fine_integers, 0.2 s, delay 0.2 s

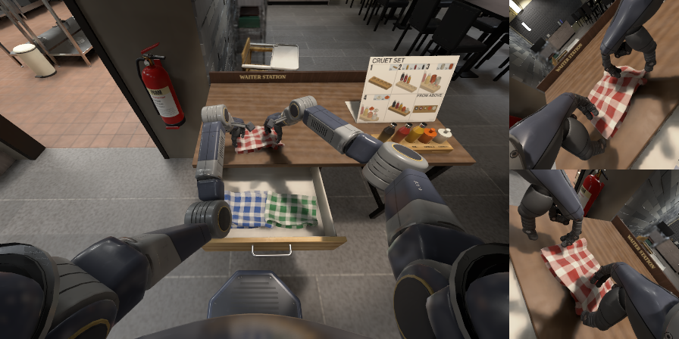R 694 -81 883, 0 0 -100, 85 53 0, 54, tips 15 12 124, 24 81 125, 6 82 125, -10 40 66, -21 39 60. L 665 69 887, 1 0 -100, -96 29 -1, 45, tips 15 -17 124, 24 -77 125, 6 -77 125, -10 -40 66, -21 -39 59. Base. Head 0 54. Camera 108 -1 1452, 58 0 -81, 0 -100 0
69353,-8123,88268,-15254,-27449,-19,5403,1479,1225,12446,2359,8093,12515,629,8163,12522,-956,4046,6591,-2089,3885,5969,66486,6932,88707,-18658,25214,-88,4532,1468,-1676,12412,2381,-7707,12543,590,-7709,12545,-1003,-4033,6645,-2109,-3940,5939,0,0,0,0,9492

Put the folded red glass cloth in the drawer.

69431,-8046,87198,-15259,-27447,-15,5428,1485,1202,12445,2356,8112,12516,625,8169,12517,-959,4052,6590,-2066,3878,5973,66810,6751,87569,-18656,25210,-93,4532,1480,-1653,12413,2378,-7687,12540,587,-7714,12541,-1013,-4003,6604,-2078,-3942,5956,-11,2,1,0,9489
